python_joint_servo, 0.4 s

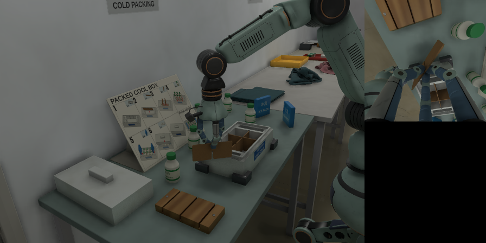R joints -41 15 95 -8 62 90, 363 311 158, 0 0 -100, 70 -71 0, 1, tips 0 -9 147, 7 5 146, -6 5 146. Torso joints 147. Base. Camera -36 1012 566, 55 -75 -38, -82 -57 -6
arm.servo_j([-0.721, 0.258, 1.655, -0.148, 1.080, 1.577])
arm.gripper.move(0.001)
arm.move_thumb(0.000, -0.009, 0.147)
arm.move_index(0.007, 0.005, 0.146)
arm.move_middle(-0.006, 0.005, 0.146)
torso.move(0.147)
base.move(0.000, 0.000, 0.000)

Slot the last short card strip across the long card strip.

arm.servo_j([-0.581, 0.132, 1.809, -0.128, 1.034, 1.729])
arm.gripper.move(0.000)
arm.move_thumb(0.000, 0.004, 0.140)
arm.move_index(-0.006, -0.004, 0.137)
arm.move_middle(0.006, -0.004, 0.138)
